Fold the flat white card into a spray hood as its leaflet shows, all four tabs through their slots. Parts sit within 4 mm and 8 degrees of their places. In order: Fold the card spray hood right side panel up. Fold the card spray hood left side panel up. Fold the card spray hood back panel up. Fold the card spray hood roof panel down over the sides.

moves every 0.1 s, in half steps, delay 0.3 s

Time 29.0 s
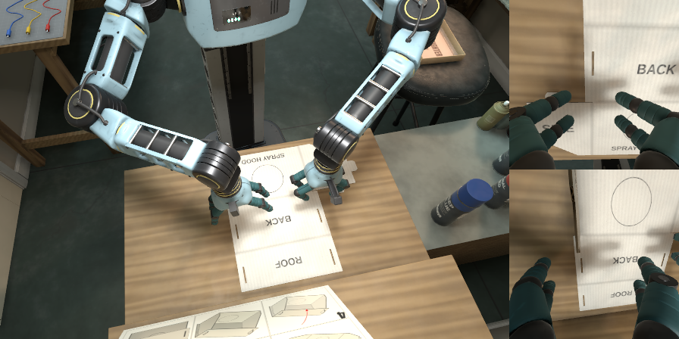C561 R492676320510599504598489518112t519434631i519566631m481566631r481434631e422630359 L541687340497600498402497482045t519529614i519469616m481469616r481531616e587608400

R539574495 L584506561501500502500t500488492i500516491m500515491r500484491
R517564499494500505500 L579510557501500502500t500499499i500502498m500502498r500499498
R503542503 L563526546501500502500t500496496i500507493m500507494r500493493
L548540535t500507502i500490501m500490502r500510501
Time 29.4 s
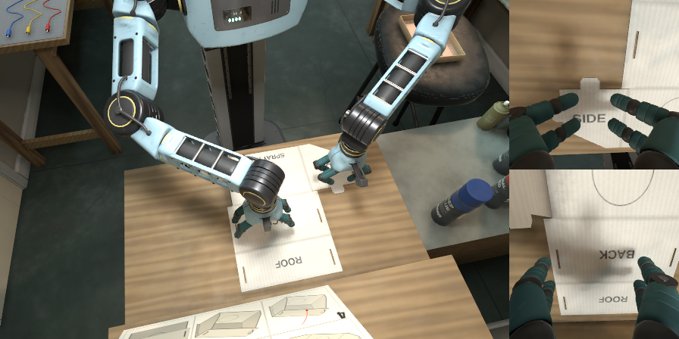C561 R504688317500600502598499518112t519434631i519566631m481566631r481434631e439632357 L556688351496600497402495482028t519522611i519479612m481479612r481521612e601607411

R498506501 L527550521t500506502i500491502m500491502r500509502
L512548510500500500500r500509503
L503534505t500503501
Le494502492
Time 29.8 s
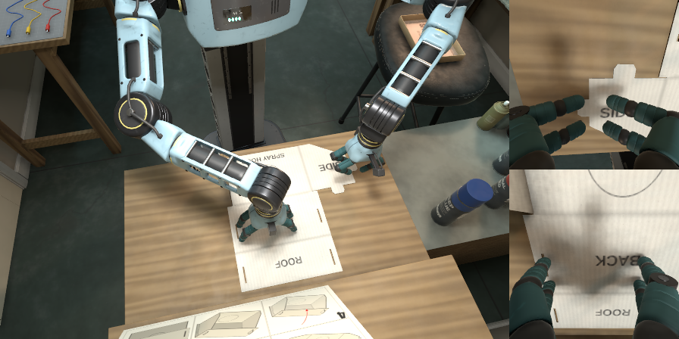C561 R505693317500600500598500518112t519434631i519566631m481566631r481434631e440633358 L566694357494600497402494482031t519525611i519477610m481477610r481523610e607609418

hold
hold
hold
hold
